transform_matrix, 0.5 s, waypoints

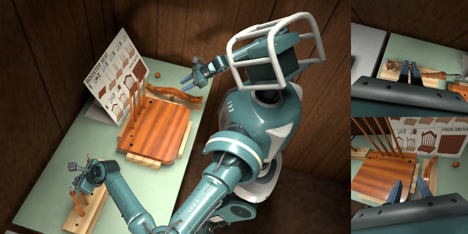R 404 -238 181, 63 40 -67, 53 -85 0, 40. L 517 423 235, 63 11 -77, 18 -98 0, 7. Base. Camera 35 763 1302, 22 -57 -79, -89 -44 7
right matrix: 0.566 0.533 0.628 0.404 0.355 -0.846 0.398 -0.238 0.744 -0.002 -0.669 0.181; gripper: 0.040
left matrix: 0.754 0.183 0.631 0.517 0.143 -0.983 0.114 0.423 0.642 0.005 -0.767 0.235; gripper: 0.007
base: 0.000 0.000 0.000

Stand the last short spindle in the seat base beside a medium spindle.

left matrix: 0.754 0.182 0.631 0.516 0.143 -0.983 0.113 0.422 0.641 0.005 -0.767 0.266; gripper: 0.000
